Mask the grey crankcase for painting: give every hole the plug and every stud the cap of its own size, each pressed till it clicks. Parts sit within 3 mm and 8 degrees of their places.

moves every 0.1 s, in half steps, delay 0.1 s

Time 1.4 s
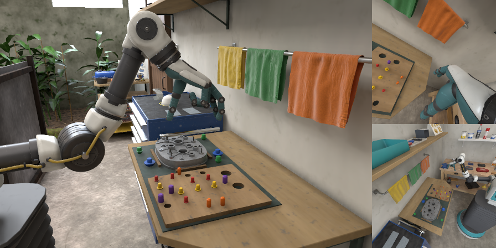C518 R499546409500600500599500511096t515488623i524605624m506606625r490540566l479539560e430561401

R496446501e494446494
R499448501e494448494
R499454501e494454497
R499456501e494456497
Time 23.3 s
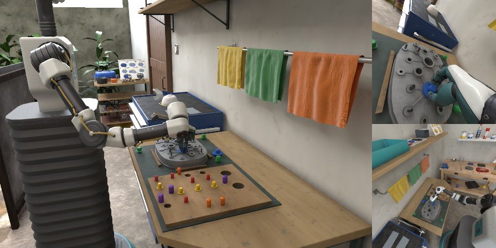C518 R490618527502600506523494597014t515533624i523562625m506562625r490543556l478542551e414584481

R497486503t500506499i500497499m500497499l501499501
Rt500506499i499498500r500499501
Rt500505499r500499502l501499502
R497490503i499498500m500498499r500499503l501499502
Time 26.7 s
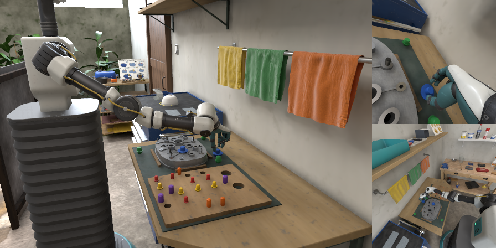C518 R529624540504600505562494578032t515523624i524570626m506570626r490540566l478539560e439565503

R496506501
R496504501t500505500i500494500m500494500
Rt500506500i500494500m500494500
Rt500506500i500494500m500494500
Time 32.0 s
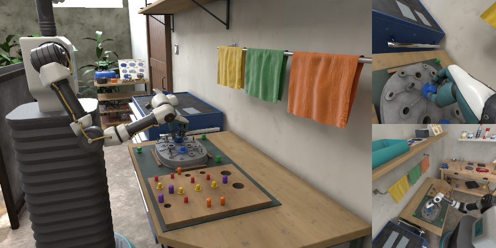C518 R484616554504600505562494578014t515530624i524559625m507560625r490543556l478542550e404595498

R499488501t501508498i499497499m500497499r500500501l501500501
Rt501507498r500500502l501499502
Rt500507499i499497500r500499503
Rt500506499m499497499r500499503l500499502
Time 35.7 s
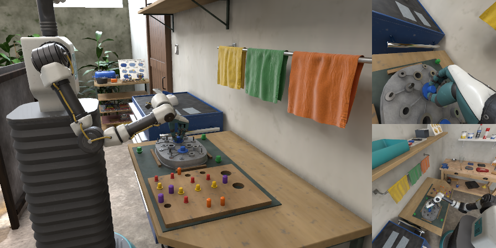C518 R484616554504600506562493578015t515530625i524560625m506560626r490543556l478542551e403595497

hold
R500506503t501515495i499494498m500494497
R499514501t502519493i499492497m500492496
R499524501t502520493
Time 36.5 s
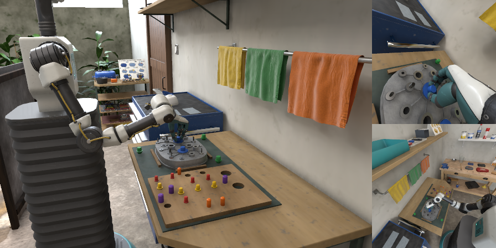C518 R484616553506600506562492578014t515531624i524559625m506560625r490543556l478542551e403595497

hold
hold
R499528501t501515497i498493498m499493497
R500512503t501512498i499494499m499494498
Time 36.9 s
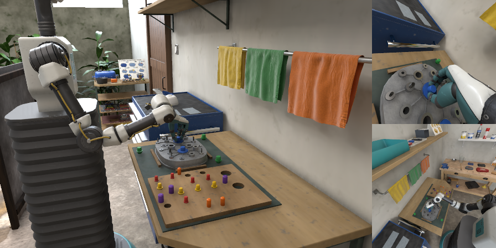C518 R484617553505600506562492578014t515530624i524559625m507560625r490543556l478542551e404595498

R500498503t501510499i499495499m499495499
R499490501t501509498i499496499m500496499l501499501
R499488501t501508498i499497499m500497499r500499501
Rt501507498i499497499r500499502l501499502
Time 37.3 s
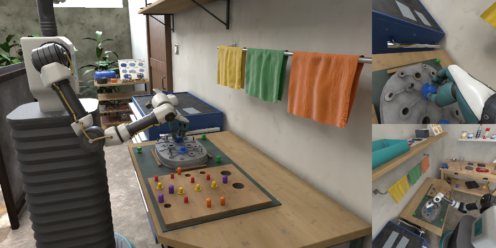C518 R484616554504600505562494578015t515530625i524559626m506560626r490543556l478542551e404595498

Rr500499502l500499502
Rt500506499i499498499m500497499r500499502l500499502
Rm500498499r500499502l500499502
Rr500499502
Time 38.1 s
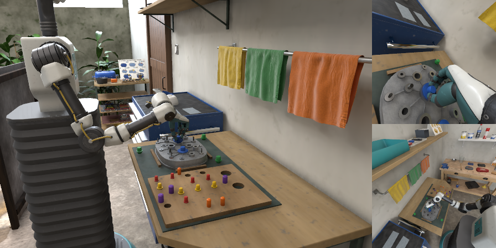C518 R484615554504600506562493578015t515530625i524560626m506560626r490541561l479540555e404595497

R499476504r500501497
R497476503l500501498
R497476500
R499482501r500501498
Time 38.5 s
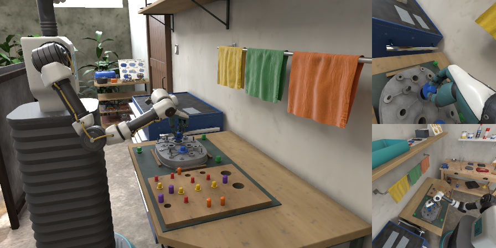C518 R484610554504600506562493578014t515530625i524559625m506560625r490542557l478541552e406594497

R499488501
hold
hold
hold
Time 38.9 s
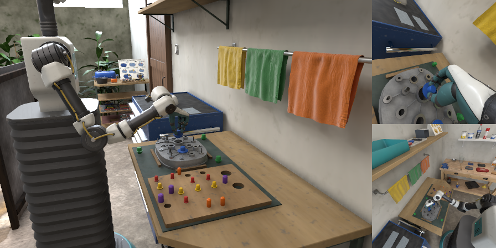C518 R484608554504600506562493578014t515530625i524559625m506560625r490543556l478542551e406593497

R496508501497500500500
R496518501
R496524501
R497520500
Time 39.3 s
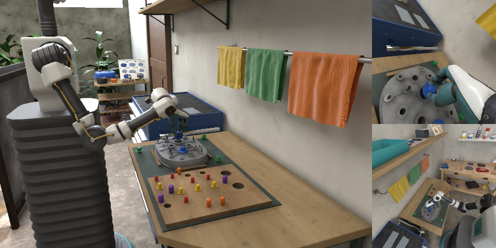C518 R484611554504600505562494578014t515530625i524559626m506560625r490543556l478542551e406594497

R499516501
R499512501
R497510503
R497506503
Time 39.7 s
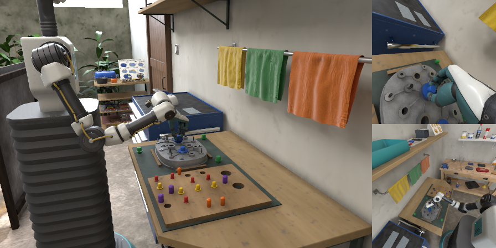C518 R484615553504600505562494578014t515530625i524559625m506560625r490543556l478542551e404595498

hold
R499500501
hold
hold
R499506501t500518495i499492498m500492497
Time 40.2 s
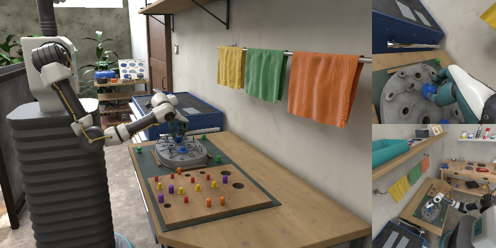C518 R484616554504600505562494578014t515530625i524559625m506560625r490543556l478542551e403595498

R499514501t500519494i499492497
R497520500m499491496
R497530500t501519494i498492497m499491496
R497538500
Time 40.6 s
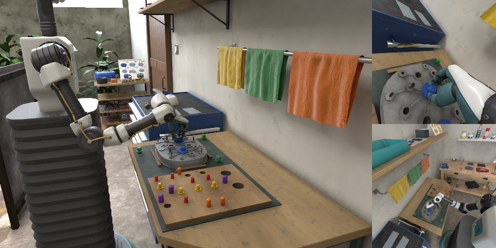C518 R484616554505600505562493578014t514531624i525559625m506560625r490543556l478542551e403595498

R497544500
hold
R499544499
hold
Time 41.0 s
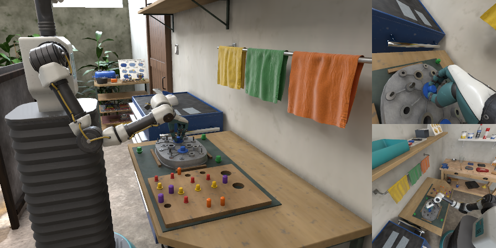C518 R484616554505600505562493578014t514531624i524559625m506560625r490543556l478542551e403595498

hold
R499526501t502514496i498493498m500492497
R500510503t502511498i499494499m500494498
R500496503t502509498i499495498m500495498
R499488501t501508499i499496499m500496499
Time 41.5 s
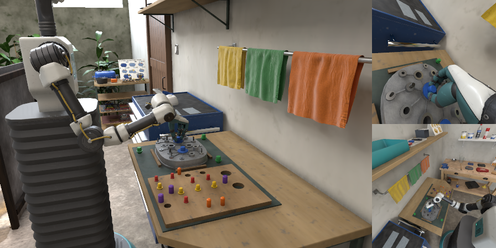C518 R484616554504600504562494578014t514530624i524559626m506560625r490543556l478542551e404595498

R497486503t501507499i499497499m500497499r500500501l501500501
Rr500499502l501499502
Rt500506498i499497499r500499503
Rm500497499r500499503l500499502
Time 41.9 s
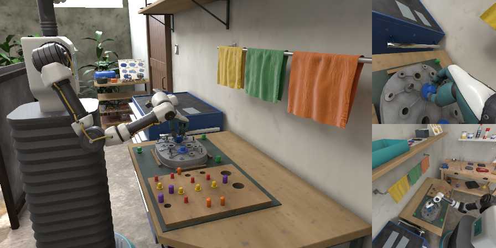C518 R484615554504600504562494578015t515530625i524560626m506560626r490542557l479541552e404595498

Rl500499502
Rt500506499i500498499m500498499r500499502
R499496501t501508498i500497499m500497499l501500502
R499490501t501512497i499495499m500495498l501500500
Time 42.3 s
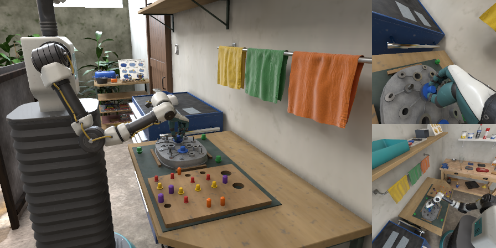C518 R484615554504600505562494578015t514529625i524559626m506560626r490541560l478540554e404595498

R499482501t501514496i499494498m500494497r499501498l500501498
R499476501
R499476501r500501497
R499476501r500501497l500501498
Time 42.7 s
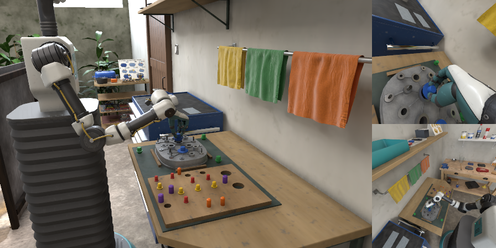C518 R484612554504600505562494578014t515530624i524559625m506560625r490542559l478541553e405594498

R499478501
R499482501
R497488503
hold
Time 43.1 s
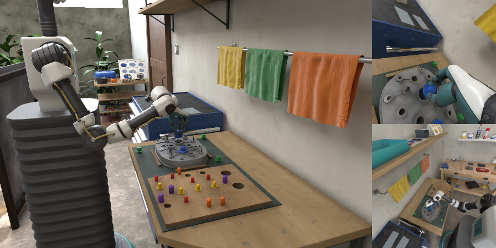C518 R484608554504600505562494578014t515530624i524559625m506560625r490543556l478542551e406593498

hold
R499496501
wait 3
R497510500
R496522499497500500500
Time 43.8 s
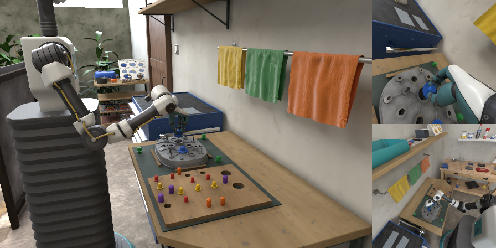C518 R484608554504600505562494578014t515530624i524559625m506560625r490543556l478542551e407593498

R496526499
R497520503
R497516503
R499512501
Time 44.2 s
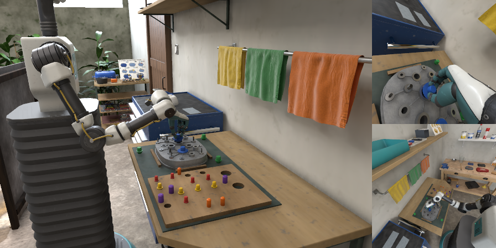C518 R484613554504600504562495578014t515530624i524559625m506560625r490543556l478542551e405594498

R499510501
R499508501
hold
hold
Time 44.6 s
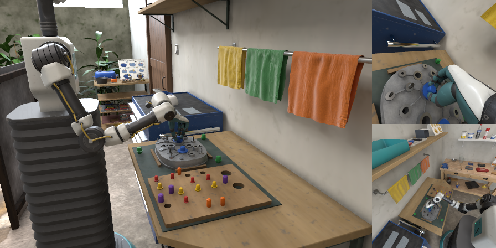C518 R484616553504600504562495578014t515530624i524559625m506560625r490543556l478542551e404595498

hold
R497504503t501518495i498492498m500492497
R497514503t502519494i498492497
R497520500m500491496
R496528499i498492497
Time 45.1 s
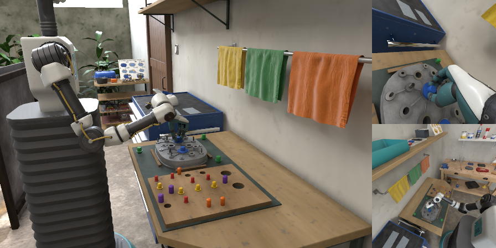C518 R484616554505600504562494578014t514531624i524559625m506560625r490543556l478542551e403595498

R496538499
R497544500
R499544499
R499544499
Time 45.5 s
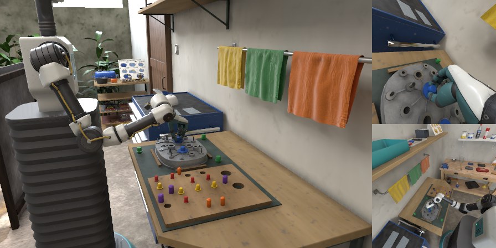C518 R484617553506600504562493578014t514532624i524560625m507561626r490543556l478542551e403595498

R499544499500500503500
R497544500
hold
R497542500t502515496i498491497m499490496
R499526501t502512497i499493498m499492497
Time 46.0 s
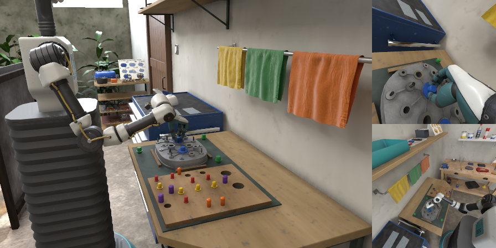C518 R484617553505600504562494578014t514532624i524560626m507561626r490543556l478542551e404595498

R499508501t502509498i499494498m499493497
R500496503t502508499i499495499m500494498
R499486501t501507499i499496499m500495498
R497484503t501506499i499497499m500497499r500500501l501499501
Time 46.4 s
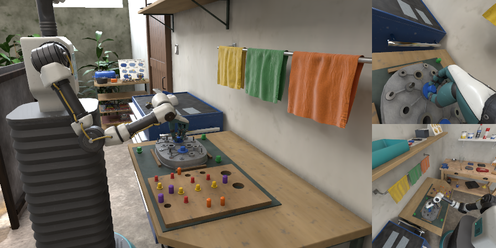C518 R484616554503600503562495578015t514530624i524559626m506560626r490543556l478542551e404595498

Rr500499502l501499502
Rt500506499i499497499r500499503
Rl500499502
R499492501t500505499r500500502l500499502
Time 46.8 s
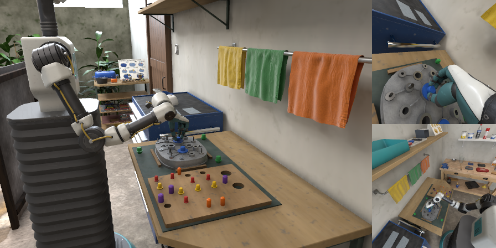C518 R484615554504600504562495578015t515530625i524560626m506561626r490542558l479541553e404595498

Ri500498499m500497499r500500502
Rt500504499m500498499
R499492501t500501500i500499500m500499500r500500499
R499490501t500499500i500501500m500501500l500500499
R496484501500498500500t500497500i500504500m500504500
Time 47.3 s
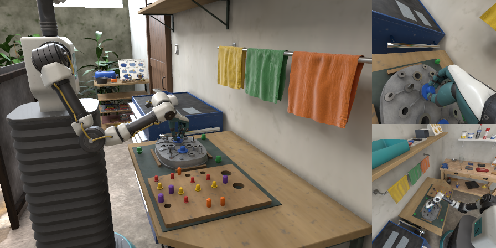C518 R484615554504600504562494578017t515529625i524560626m506561626r490542560l478540555e404595498

R490478501500496500500t500495500i500507500m500507500
R470472499500494500500t500495499i500509500m500508499r500500502l500500502
R446472497500494500500t500497499i499506500l501499504
R417480496500492500500m500502500
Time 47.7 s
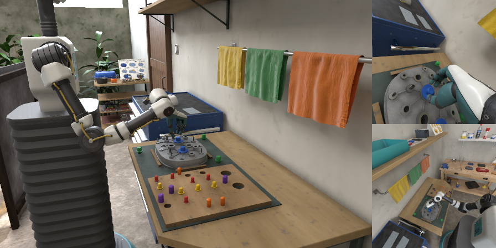C518 R480610553505600504560494580029t515524625i524568626m506568625r490541560l478540555e404594497

R398490495500492500500t500501500r500500502l501500503
R391502493500490500500r500500502l500500502
R393512495500490503500
R397520496500490503500r500500502l500500501
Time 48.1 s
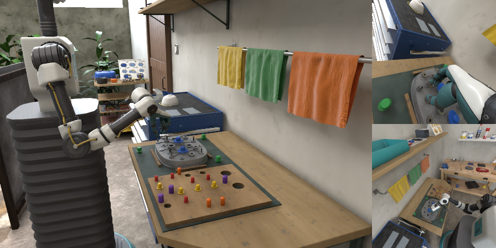C518 R460609552505600505555493584030t515525624i523569626m506569626r490541563l479539559e392598490

R408524496501492501500
R424526497501492501500
R442524499500492500500r500499501
R462520499500494500500
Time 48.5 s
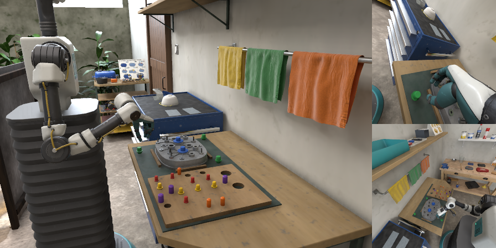C518 R442614551504600506550493586029t515525624i523569626m506569626r490541565l478539559e375599483

R477514500r500499501
R490510501
R499508501
hold
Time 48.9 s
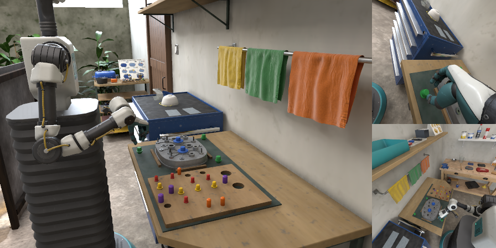C518 R437618550504600506548493587029t515525624i523569626m506569626r490540566l479539559e368598482

hold
R500498503
hold
R500500503500498500500
R500510503
R501522501
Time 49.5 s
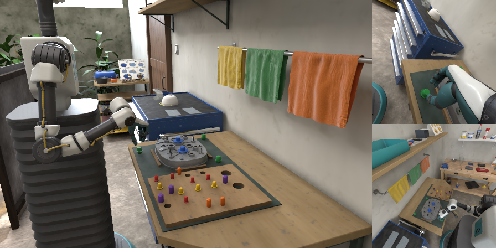C518 R438619550504600506547493588029t515525624i523569626m506569626r490540566l479539559e368598482

R500530503
R500530503
R500522503
R501516501t500505500i500495500m500494500
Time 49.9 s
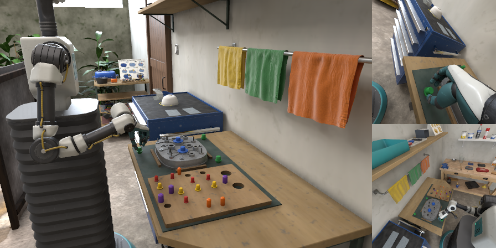C518 R438624550504600506547493588029t515525624i523569626m506569626r490540566l479539559e365599483

R501510501
R500506503t500505500i500494500m500494499
Rt500505500i500494500m500494499
Rt500504500i500494500m500494500
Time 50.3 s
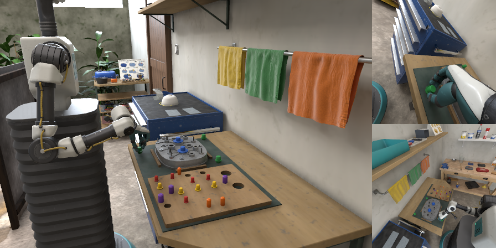C518 R438627550504600506547493588017t515530625i523563626m506562625r490540566l479539559e364599484

Rt501500500i500494500m500498500
Rt500503499i500498499
Rt501508498i500498499m500498498r500500499l500500499
Rt501513496i499497498m500496498r500500497l501500497
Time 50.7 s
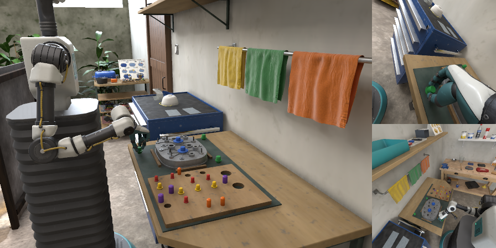C518 R438627550504600506547493588015t515530625i524560626m506561626r490540565l478539559e364599484

R501500501t501510497m500497498
Ri499495499m500496499r500500497
Rt500508498m500495498r500500497l501500498
Rl500500498
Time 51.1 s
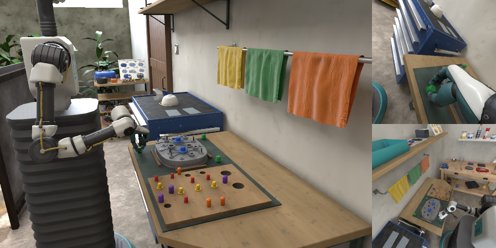C518 R438627550504600506547493588014t515532624i524561626m506561625r490540562l479539556e364599484

hold
Rr500500497l500500498
R501494501
R500484503
R511472500t501509498r500501498l500501499
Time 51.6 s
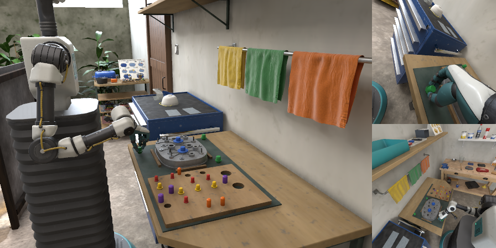C518 R438627550504600506547493588014t515531624i524560626m506561625r490540559l479539554e364599483

R530464493
R551458486
R571452480m500496499r499501499l500501499
R583450476
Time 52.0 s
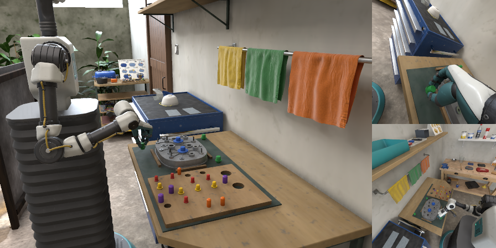C518 R443620548504600506547493588014t515531624i524560626m506561625r491541557l479540553e373598480

R589450476
R586452476
R583458476
R573468477
